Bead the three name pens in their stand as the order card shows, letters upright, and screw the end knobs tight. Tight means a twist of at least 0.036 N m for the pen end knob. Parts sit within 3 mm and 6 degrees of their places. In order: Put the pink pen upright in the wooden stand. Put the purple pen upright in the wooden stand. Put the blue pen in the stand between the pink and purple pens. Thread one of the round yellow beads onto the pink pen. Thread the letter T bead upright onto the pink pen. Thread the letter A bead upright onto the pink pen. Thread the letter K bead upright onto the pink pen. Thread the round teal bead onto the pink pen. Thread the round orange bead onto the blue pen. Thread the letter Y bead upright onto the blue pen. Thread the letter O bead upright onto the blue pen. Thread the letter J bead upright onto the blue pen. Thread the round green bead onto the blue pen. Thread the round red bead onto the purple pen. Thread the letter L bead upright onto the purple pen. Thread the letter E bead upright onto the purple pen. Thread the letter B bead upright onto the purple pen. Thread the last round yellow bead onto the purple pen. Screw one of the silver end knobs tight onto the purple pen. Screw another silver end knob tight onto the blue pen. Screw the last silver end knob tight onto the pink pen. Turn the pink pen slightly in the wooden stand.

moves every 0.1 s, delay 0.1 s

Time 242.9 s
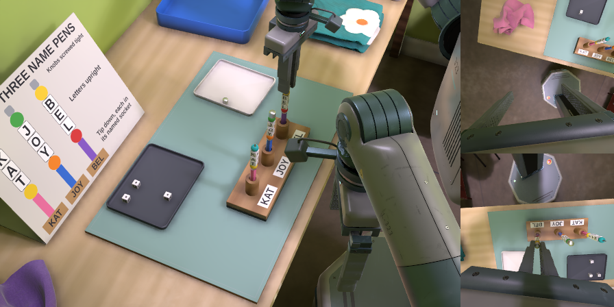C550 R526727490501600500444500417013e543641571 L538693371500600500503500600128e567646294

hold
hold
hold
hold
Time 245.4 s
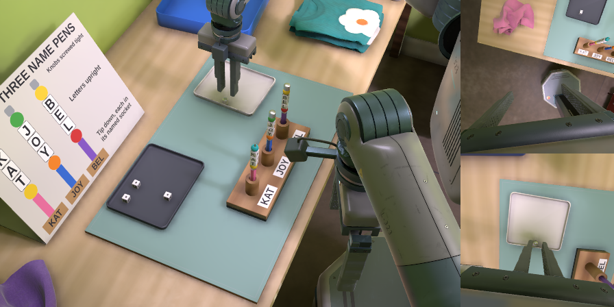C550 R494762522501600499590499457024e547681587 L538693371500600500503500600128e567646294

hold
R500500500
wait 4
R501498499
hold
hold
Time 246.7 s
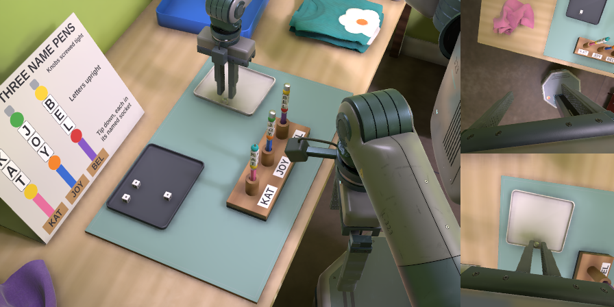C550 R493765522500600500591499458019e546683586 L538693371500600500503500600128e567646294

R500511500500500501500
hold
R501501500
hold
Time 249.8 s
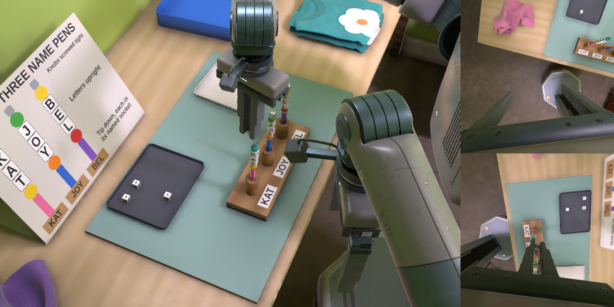C550 R506720449500600501419499559014e514660533 L538693371500600500503500600128e567646294

R503498494499499500500
hold
hold
hold
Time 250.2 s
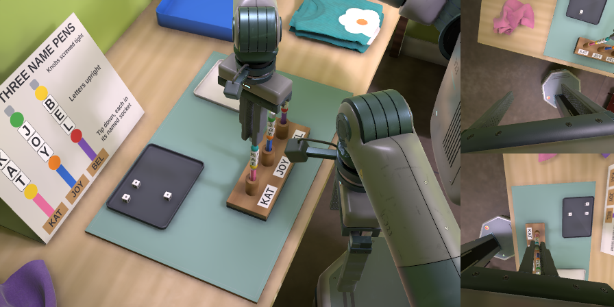C550 R507720447500600500419500558014e514660532 L538693371500600500503500600128e567646294

hold
R504506504
R506512508
R506515509
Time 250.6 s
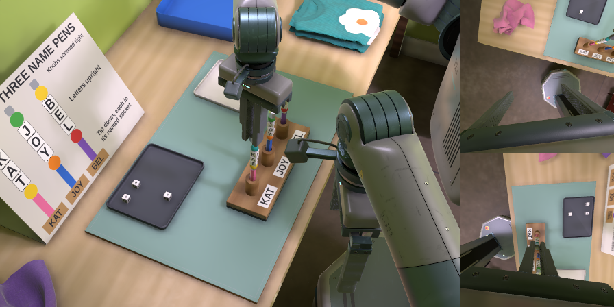C550 R507722448500600500419500558014e514661532 L538693371500600500503500600128e567646294

R504513506
R502510503
R501507501500503500500
R501505501500523500500
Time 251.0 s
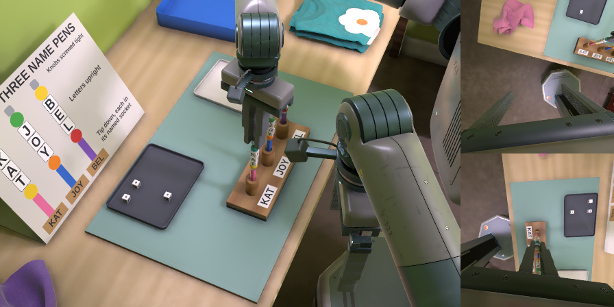C550 R508726449500600500419500559014e514664534 L538693371500600500503500600128e567646294

R500502501500546500500e501494500
R500500501500566500500
R500500501500574500500e503485500
R500500501500577500500
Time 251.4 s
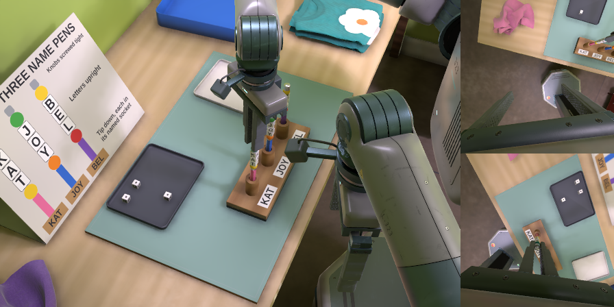C550 R508726449500600500464500593014e514661534 L538693371500600500503500600128e567646294

R500500501500578500500
R501500501500578500500e504485499
R501500501500579501500
R501500501500579501500
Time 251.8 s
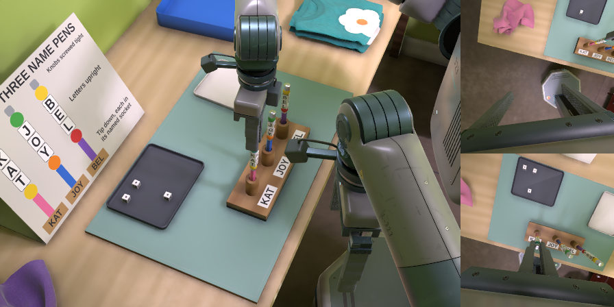C550 R508726449500600500537500593014e515657534 L538693371500600500503500600128e567646294

R502500501500579501500e505482500
R502500501499578500500
R502500501499578500500
R502500501499578500500e506481497
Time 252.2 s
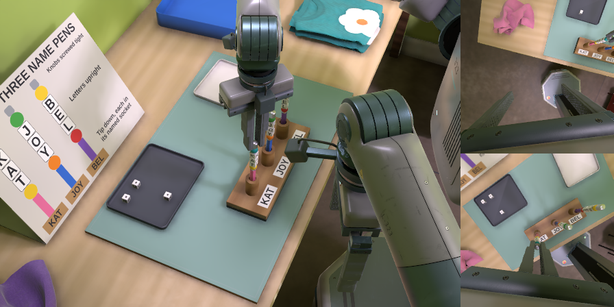C550 R508726449500600500597500523014e517650533 L538693371500600500503500600128e567646294

R502500501500579500500
R502499500500579500500
R502499500500579500500
R502499500500579500500e507478493
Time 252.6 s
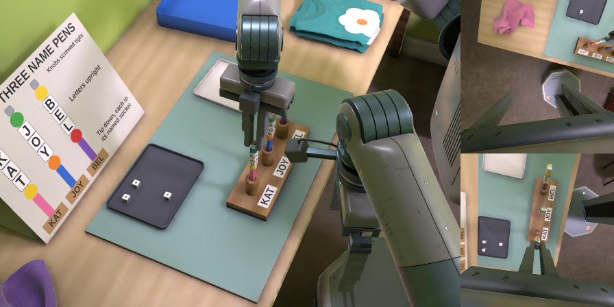C550 R508726449500600500581500441014e519643532 L538693371500600500503500600128e567646294

R501499500500579500500
R501499500500581500500
R501500500500582501500
R501500500500582501500e511473487
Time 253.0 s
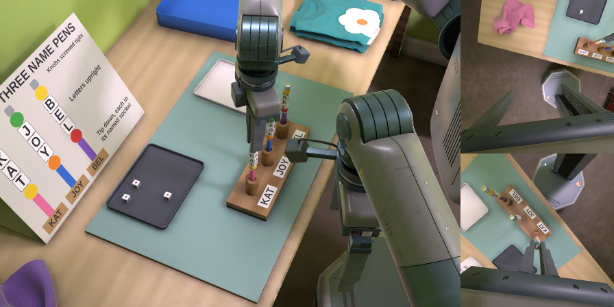C550 R508727449500600500506500400014e522636530 L538693371500600500503500600128e567646294

R500499500500582500500
R500499500500582500500
R500499500500583500500
R500499500500575500500
